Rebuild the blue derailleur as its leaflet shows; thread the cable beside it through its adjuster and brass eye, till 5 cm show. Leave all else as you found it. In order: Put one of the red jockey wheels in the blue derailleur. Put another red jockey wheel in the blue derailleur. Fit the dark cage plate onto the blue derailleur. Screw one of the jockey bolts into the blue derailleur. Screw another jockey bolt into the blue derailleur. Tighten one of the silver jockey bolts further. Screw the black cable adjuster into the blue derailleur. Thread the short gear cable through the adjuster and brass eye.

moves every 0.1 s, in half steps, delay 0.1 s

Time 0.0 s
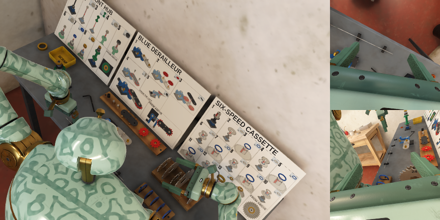C554 R549788390411515543545513588110e590797297 L447801445501600499415501552110e390703430

hold
R499494498 L499496498e504490499
R499484498e507476497 L499484498e512470496
R499472498e512458496 L499470498e517452492
R500460497502500499500e512448496 L500458497e515442490
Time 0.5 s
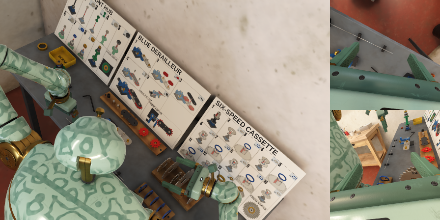C554 R549786390411515543545513588110e590795297 L447800445501600499414501552110e391701429

R500450497e510444497 L502450499502500499500e513438487
R500450500e506446498 L500450500e508442488
R500452500e504448499 L497452500e507448492
R500456500e503450497 L500456500e508450494
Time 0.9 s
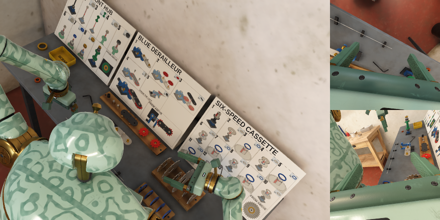C554 R549775390411515543545512589110e592784296 L447788445501600500414501552110e394688427

R499458498e502452499 L502458499e507454497
R500458500e502452499 L500458500e507454497
R500458500e502452499 L500458500e506454495
R499462498e502456499 L499460498e505456496
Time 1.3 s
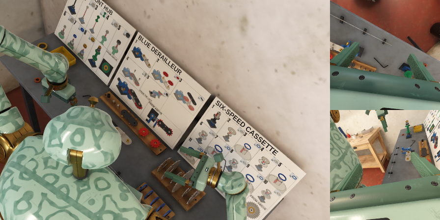C554 R549767390411515543545512589110e593773296 L447780445501600500414501552110e395678426

R500462500e499456498 L499462498e505458496
R500460500e500454500 L500460500e506458498
R500458500e502452499 L500458500e506456498
R500458500e502452499 L500458500e506456498
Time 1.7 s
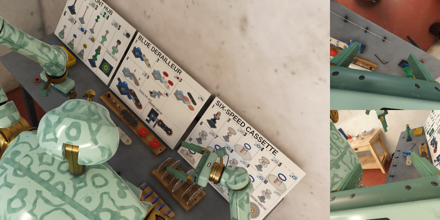C554 R549758390411515543545512589110e593763296 L447772445501600500414501552110e396668425

R500464500e502452499 L500464500e508458501
R500476500e499458498 L500474500498500501500e511464507
Re500474497 Le509480505
R500498500498500501500
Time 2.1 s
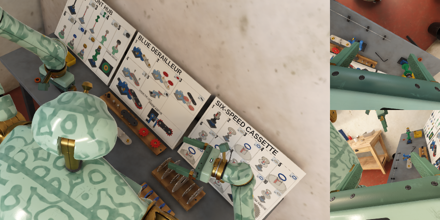C554 R549751390411515543545512589110e593753295 L447764445500600499414501552110e398659425

hold
hold
hold
hold
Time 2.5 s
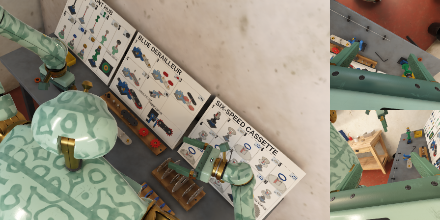C554 R549751390411515543545513588110e593752295 L447764445500600499414501552110e399659425

B500503498
B501511494
R497498500 B502520490
B503528486
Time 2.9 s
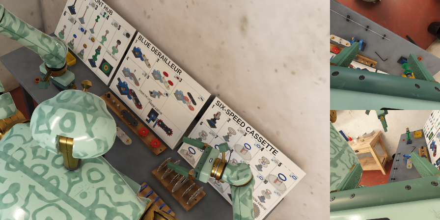C554 R548751391411515544546513588110e591752296 L446764447500600500415500553110e398659427

B503536482
B504543478
B505548475
B505552473
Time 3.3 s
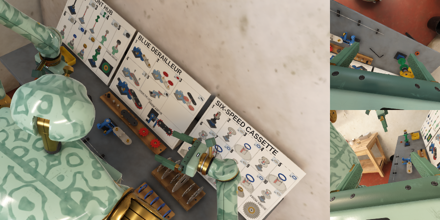C554 R538751396414515549551513585110e578752299 L439764459500600499418500558110e391659440

B505555471
B506556471
B506556471
B506554472
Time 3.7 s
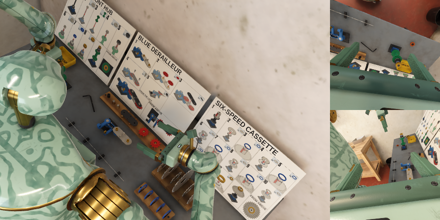C554 R524751406419515556558513581110e556752304 L432764476500600499423501564110e382659461

B505550474
B504545477
B503538480
B503531484
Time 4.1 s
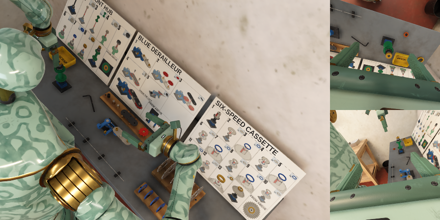C554 R514751414423515561563513576110e537752311 L427764490500600499428501569110e376659481

B502523488
B501514493
hold
hold
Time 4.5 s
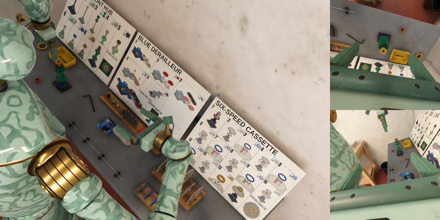C554 R509751419425515564566513574110e528752315 L424764498500600499431501572110e373659491

hold
hold
hold
hold
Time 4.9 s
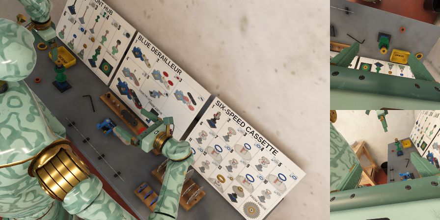C554 R509751418425515564566513574110e528752315 L424764498500600499431501572110e373659491

L500498500502496499500
L499496506501490494500
L498494514501482492500
L496494521502474486500
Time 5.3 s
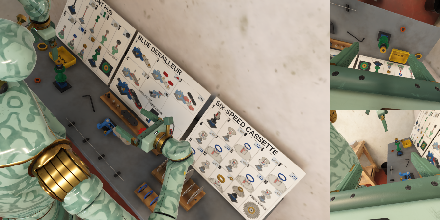C554 R509751418425515564566513574110e528752315 L424764499503600500427502568110e372659490

L496492524501466482500
L499490527500458477500
L498488532499452473500e444514488
L499488534498446468500e436522487
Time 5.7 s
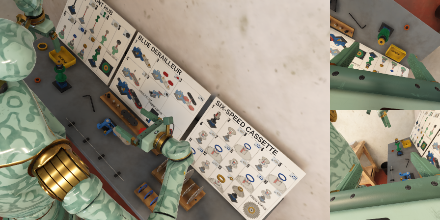C554 R509751418425515564566513574110e528752315 L424762504517599502412514546110e364660489

L500488536494442464500e433530484
L504490533487438459500e433536484
L509490531482436453500e432546485
L517490527477434449500e433556487
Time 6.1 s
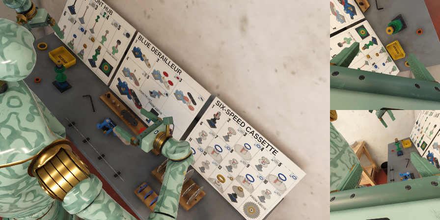C554 R509751418425515564566513574110e528752315 L425760511541591508409541503110e349666486

L524490524472436446500e440566489
L535490518466440442500e449574494
L547488511458444439500e462580500
L558484502451450436500e474586506
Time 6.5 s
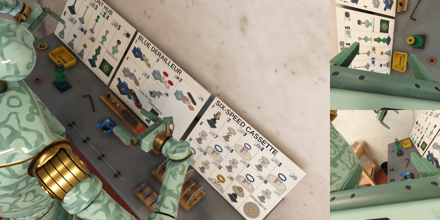C554 R509751418425515564566513574110e528752315 L432757516570570515443567453110e336680484

L568480492447458435500e486588511
Re498500501 L580472482443466435500e501588517
Re498500501 L587468471439476436500e517584525
L596462456437488440500
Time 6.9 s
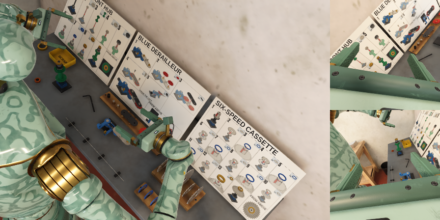C554 R509751418425515564566513574110e528752315 L447752514591538516493554416110e333699486

L605476426440508464500
L594508409459526500500
L567526408479534522500
L542530415491534530500
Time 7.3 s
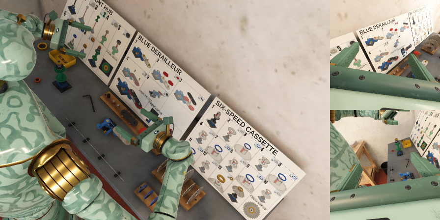C554 R509751418425515564566513574110e528752315 L467751498596526497491520402110e343715494

L525528423494532531500e540544514
L516524433495530529500e538552508
L506520441496528527500e535554502
L500512452496524524500e533550499
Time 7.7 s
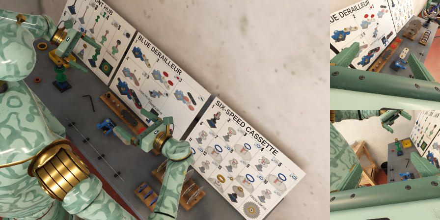C554 R509751418425515564566513574110e528752315 L472756482585545474466511407110e352725497

L493510459499522521500e530546496
L489510468501520520500e529544495
L488508476501516517500e525542493
L488506482503512516500e524538491
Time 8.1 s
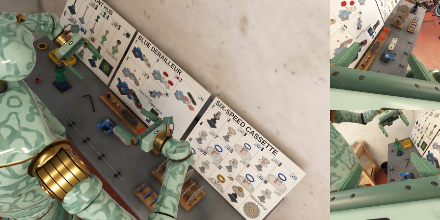C554 R509751418425515564566513574110e528752315 L471758474573557461451504413110e358735496

L486506486503512513500e521534491
L487506490502510512500e517530492
L488506494502508509500e514526492
L487502497503506507500e511522491
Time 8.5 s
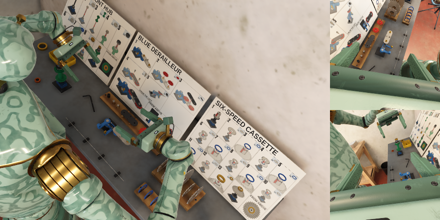C554 R509751418425515564566513574110e528752315 L469759472565563457444501417110e363742494

L490502498502504506500e509516492
L493502498501504504500e506512495
Le503506497
hold
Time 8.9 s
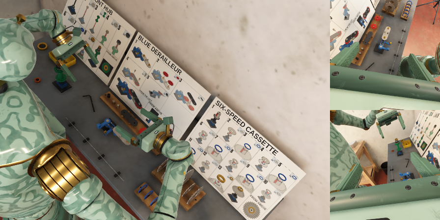C554 R509751418425515564566513574110e528752315 L466760472560567456441500419110e364746493

hold
R512528521492504491460 L499500498500500500460
R522556544484508480460 L499500498500500500460
R529570556480510472467 L498500501500500500460
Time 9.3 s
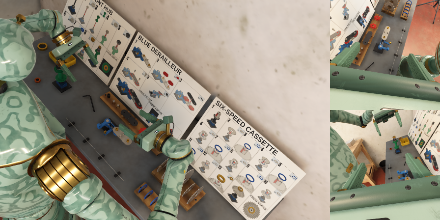C554 R511755421427521565568513572074e528752317 L466760471560567456441500419092e365746493

R534574558479510471500 L498500501500500500460
R535576556479510471500 L500498500500500500462
R534574555479512471500
R535576556479512471500
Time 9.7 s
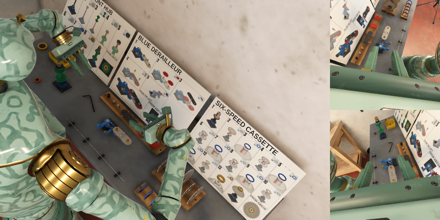C554 R518771433438544565575509566056e532752327 L466760472560567456441500419030e365746493

R535578556479512471500
R533584553480512472500
R529590546482510474500
R522592534487508480500 L499500498
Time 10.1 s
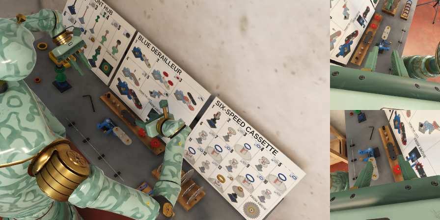C554 R525788445453563561581503559056e534752340 L466760472560567456441500419030e365746493

R515590522492506486500
R508580509
R501562502497502497500
R499534498
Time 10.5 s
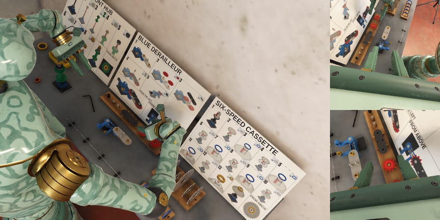C554 R528806449460570559583500556056e531756348 L466760472560567456441500419030e365746493

hold
R500500500
hold
R500502500
R498518504502498499500
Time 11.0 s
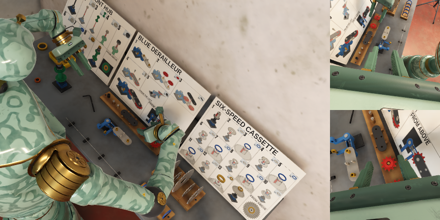C554 R528809449460571559583500556056e529757349 L466760472560567456441500419030e365746493

R498534510
R497546513499498498500
R496546514499498498500
R493538511
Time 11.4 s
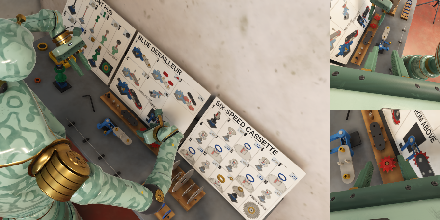C554 R528816451460571558582500557056e527759353 L466760472560567456441500419030e365746493

R495528507
R498514504
R498504501
hold
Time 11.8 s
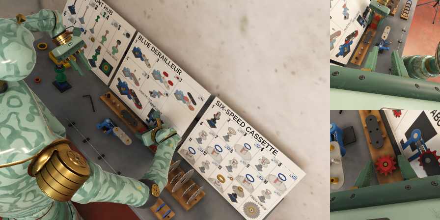C554 R527822453460571558582500557056e525761357 L466760472560567456441500419030e365746493

R500500497500500500460
R500498500500500500460
R500498500500500500460
R500498500500500500490
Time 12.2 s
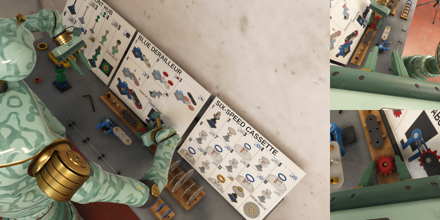C554 R527822453460571558582500557042e525761357 L466760472560567456441500419030e365746493

R500500500500500500490
R500500500500500500490
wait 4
R500486500
R499470498
R493452498e511494481
